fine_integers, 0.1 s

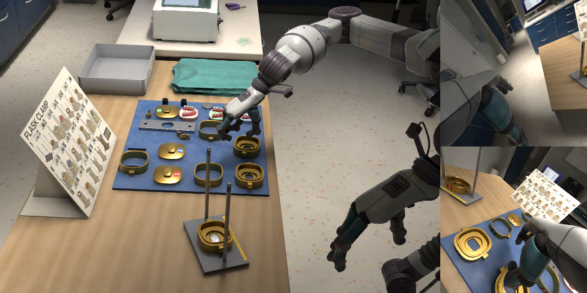R 668 -238 95, 0 0 -100, 95 32 0, 29, tips 24 24 133, 25 93 135, 8 55 93. L 475 491 322, 1 0 -100, -92 -39 -1, 119, tips 22 14 152, 30 -130 154, 6 -130 154. Base. Camera 792 1243 1019, -4 -84 -54, -100 2 4
66832,-23795,9491,18339,25495,83,2908,2392,2427,13341,2459,9267,13539,815,5483,9266,47537,49121,32173,-26149,17378,-153,11900,2154,1368,15190,2990,-12964,15358,580,-13013,15448,0,0,0

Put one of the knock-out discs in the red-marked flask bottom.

67075,-29549,9591,18450,25414,83,2955,2397,2421,13369,2462,9274,13534,816,5482,9254,47550,49138,32194,-26144,17368,-123,11900,2154,1367,15190,2990,-12964,15358,580,-13013,15448,16,-13,1
